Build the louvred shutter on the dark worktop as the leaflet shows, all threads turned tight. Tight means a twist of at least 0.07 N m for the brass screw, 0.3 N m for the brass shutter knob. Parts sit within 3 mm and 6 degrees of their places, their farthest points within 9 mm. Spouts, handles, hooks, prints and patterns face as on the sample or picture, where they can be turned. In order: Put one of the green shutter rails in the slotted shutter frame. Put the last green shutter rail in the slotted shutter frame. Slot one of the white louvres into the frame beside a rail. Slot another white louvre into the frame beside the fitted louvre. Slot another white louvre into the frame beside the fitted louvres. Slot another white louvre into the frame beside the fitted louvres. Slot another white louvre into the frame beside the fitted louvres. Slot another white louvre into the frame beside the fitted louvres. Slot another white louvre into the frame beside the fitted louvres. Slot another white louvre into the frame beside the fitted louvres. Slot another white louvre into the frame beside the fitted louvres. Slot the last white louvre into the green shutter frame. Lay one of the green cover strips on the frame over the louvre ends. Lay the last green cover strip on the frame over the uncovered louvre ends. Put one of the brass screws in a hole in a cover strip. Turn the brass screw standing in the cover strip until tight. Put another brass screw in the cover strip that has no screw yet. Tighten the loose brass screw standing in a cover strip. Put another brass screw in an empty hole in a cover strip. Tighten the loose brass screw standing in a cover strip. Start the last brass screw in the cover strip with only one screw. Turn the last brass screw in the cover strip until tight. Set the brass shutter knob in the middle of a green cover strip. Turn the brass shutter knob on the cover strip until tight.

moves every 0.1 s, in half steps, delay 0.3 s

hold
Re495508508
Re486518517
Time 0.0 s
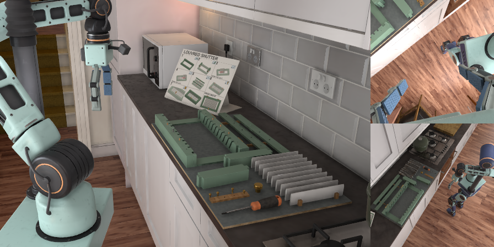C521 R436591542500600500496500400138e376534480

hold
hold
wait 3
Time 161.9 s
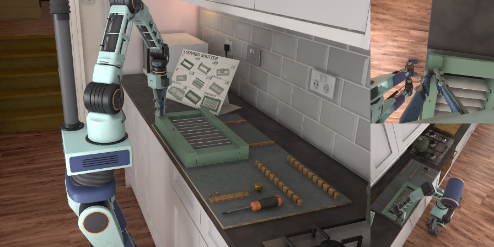C521 R472650689500600501575499566014e446524627

R515500488
R515500501
R504500513
R492500516
R489500512
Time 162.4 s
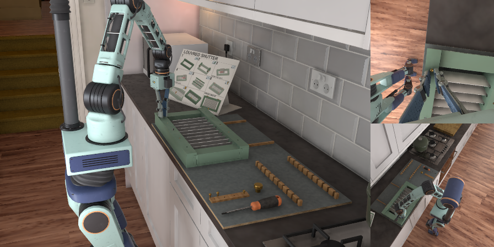C521 R475650687500600500575500566014e448524626

R491500504
hold
R497500496
hold
hold
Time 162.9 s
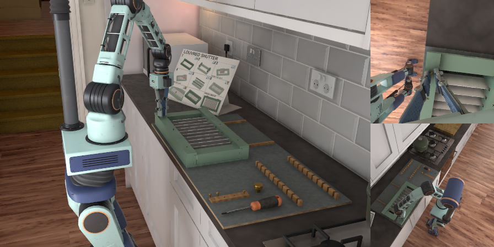C521 R473650689500600500575500566013e447524626

R502502501500500500503
hold
R502502501
R500502500
R500504500
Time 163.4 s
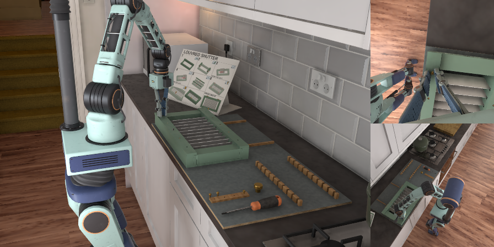C521 R473651688500600500575500566016e447524626

R500504500500500500492
R500504500500500500492
R500504500500500500492
R501502503500500500492
hold
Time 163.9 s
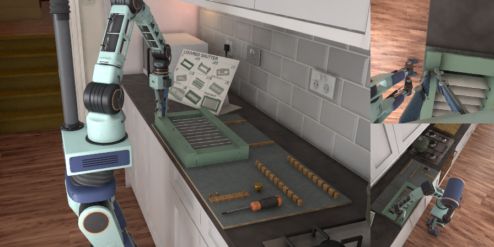C521 R473651688500600500575500566008e447524627

hold
R502502501500504500500
R502502501500522500500
R502502501500548500500
R502502501500576500500e478504511
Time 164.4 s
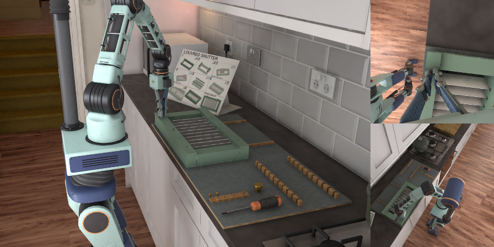C521 R473651688500600500577500563007e447524627

R502502501500598500500
R502502501498608499500
R502502501498612499500
R502502501500610500500
R502502501500610500500
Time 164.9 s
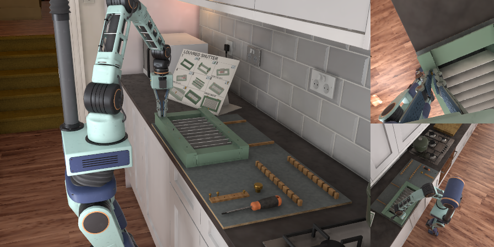C521 R473651688500600500600500497007e442525629

R504502502498610499500e468508518
R504502502498612499500
R504502502501612498500
R504502502499610497500
R504500500499610497500
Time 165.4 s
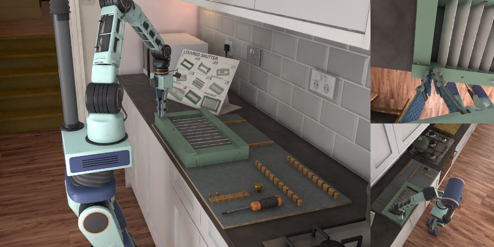C521 R473651688499600500548501412007e435526632

R504500500499610497500
R504500500499610497500e463514519
R504500500499608497500
R504500500499590497500
R504500500500566500500
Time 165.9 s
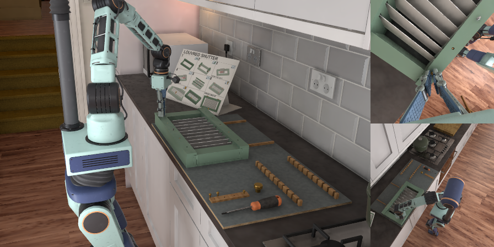C521 R473651689500600500451500413007e427528636

R504500500500536500500
R503500499501514498500
hold
hold
R503502499498552499500
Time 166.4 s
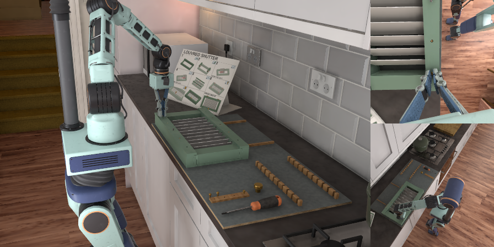C521 R473651689500600500415500447007e423530638

R503504499500592500500e465520520
R503504499501570498500
R501504498499526497500
R502504501
hold
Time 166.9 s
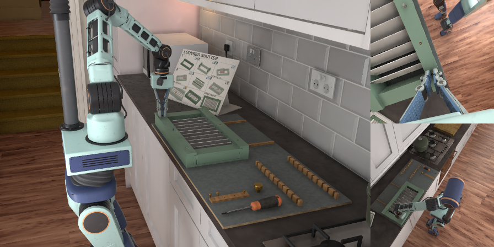C521 R473651688499600501401500486008e419532640

R502504501500510500500
R502504501500550500500
R502504501500586500500
R502504501499566497500
hold
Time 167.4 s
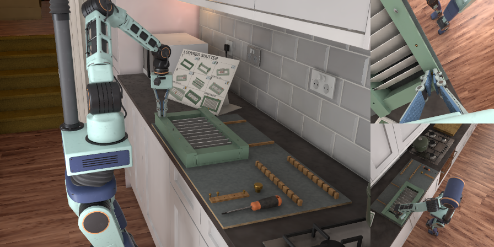C521 R473651688499600500400499504008e417533641

R504504502501506498500
hold
R504504502500502500510
hold
hold
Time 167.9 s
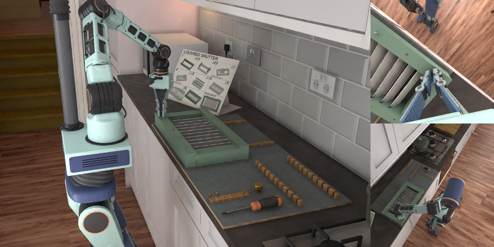C521 R473651688500600500405500532007e414535642

hold
R499504502
R499496502
R500486500500500500508
R503474486500494500500
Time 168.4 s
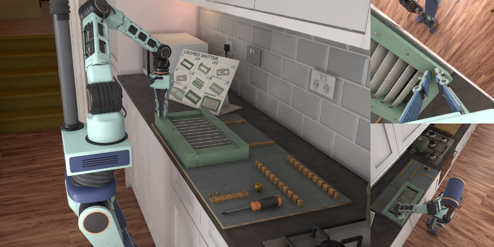C521 R473651688500600500405500532017e415535642

R509468469500484500500
R519470440500472500500
R530478416500462500500
R536490395500452500500
R540498383499444502500
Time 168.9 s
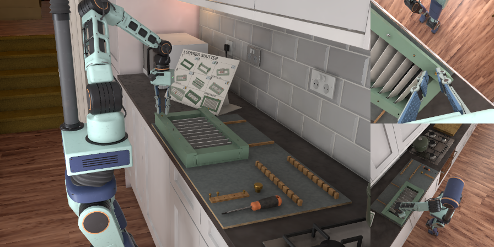C521 R477644679500600500402500517025e416529635

R543502378499442502500
R543504378498442499500e544468433
R541504377498442499500e538474434
R541502377497442501500
R543502378497444501500
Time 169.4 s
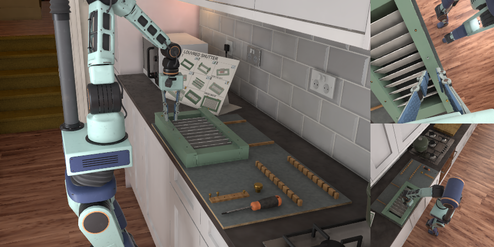C521 R487644650500600501404500471025e429517615

R545502377498444499500
R545502377498442499500
R545502377498442499500
R544504379498444499500
R544502379496442498500
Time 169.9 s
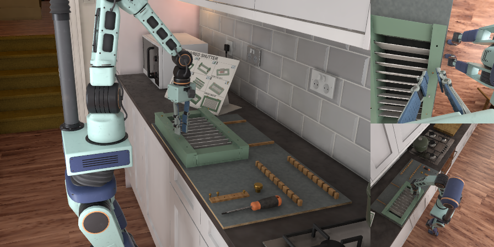C521 R499644616500600501434501425025e439513598

R545502377496442498500
R545504377497444501500
R546504375497442501500e566518511
R546504375498442499500e570520500
R545502377498442499500e571522485
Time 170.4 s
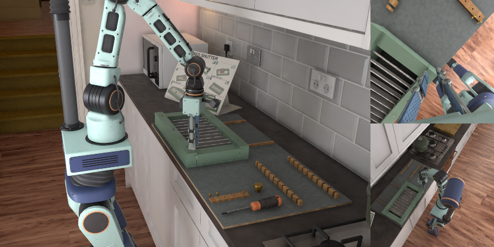C521 R511645583500600501482501402025e450514596

R543502378498442499500e571522471
R541508386498446499500e568524463
R535514397498452499500e565526461
R527526422498462499500
R518536448499474497500
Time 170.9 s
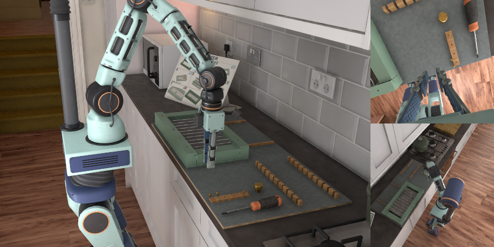C521 R523646550499600501535501406025e470520591

R509542473499488497500
R503540490498496499500
R500532500
R500520500
R500508500
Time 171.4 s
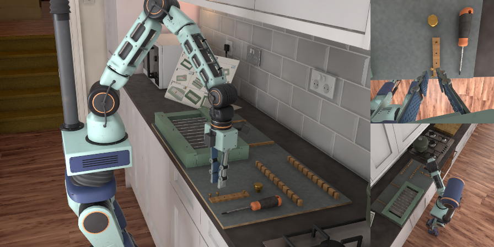C521 R527656537499600501554501416025e482527583

hold
hold
hold
R500502500500500500493
R500504500
R499508502
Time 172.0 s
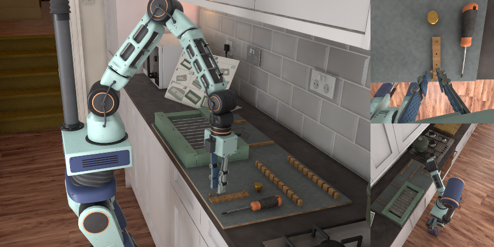C521 R528658537500600500553500415025e483528583

R501512503498500499500
R501514503
R499512502
R500508500
R500506500500500500482
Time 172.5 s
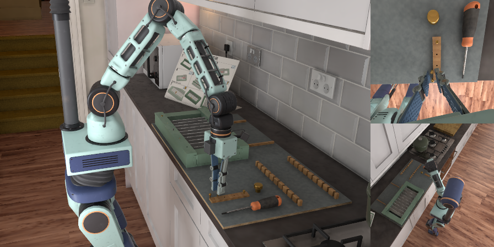C521 R528661538500600500554500416018e485529583

hold
hold
hold
hold
hold
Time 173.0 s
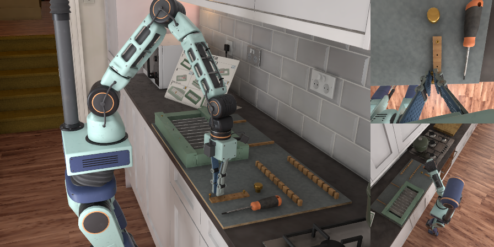C521 R528662537500600499554499416008e485530583

R500498500
R500492500
R500480500
R500462500
R501444503
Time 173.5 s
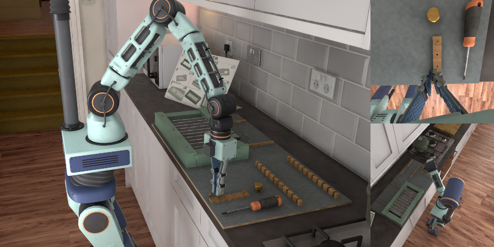C521 R528661538500600500553500416007e485529583

R500432509500498500500e460474517
R500430518500492500500
R500442543502482501500
R499460567501472503500
R500478597499460502500
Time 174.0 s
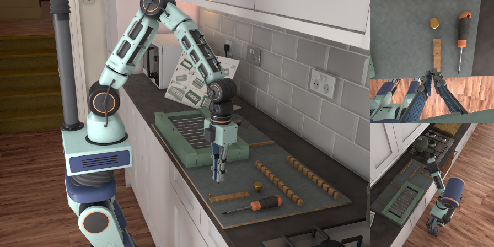C521 R527644541501600499557499418007e475523586

R500492619500450500500
R499498630502446501500
R497500629502446501500
R497500629502446501500
R499500630502446501500
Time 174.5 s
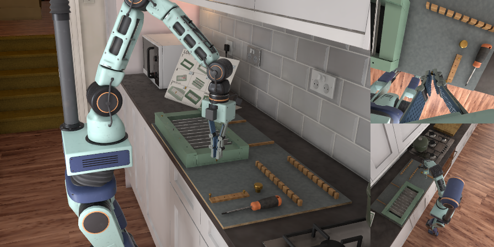C521 R527640567500600499583499445007e461517591

R500500631502446501500e489502530
R500498631502446501500
R499498630502446501500
R498500627502446501500
R500500631503444499500
